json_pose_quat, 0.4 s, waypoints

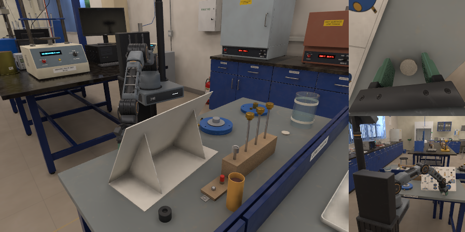R 592 -386 840, 31 -23 -92, -58 -81 0, 58. Base. Camera 1355 -646 1334, -77 50 -39, 55 83 -3
{"arm": {"position": [0.592, -0.386, 0.840], "rotation": [0.062, 0.934, -0.298, 0.187], "gripper": 0.058}, "base": [0.000, 0.000, 0.000]}

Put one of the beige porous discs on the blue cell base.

{"arm": {"position": [0.591, -0.386, 0.840], "gripper": 0.032}}
